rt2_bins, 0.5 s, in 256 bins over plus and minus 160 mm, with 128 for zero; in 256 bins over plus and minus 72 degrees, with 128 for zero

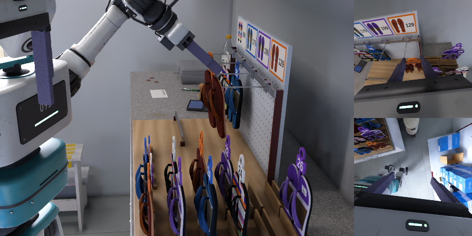R 311 -312 1344, 0 0 -100, 0 -100 0, 128. L 488 261 1292, 61 43 -66, 53 -85 -7, 49. Base. Camera 702 -836 1572, -25 90 -36, 96 28 1

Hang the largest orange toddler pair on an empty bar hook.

0 128 128 128 128 128 128 0 110 171 61 116 135 111 166 128 128 128
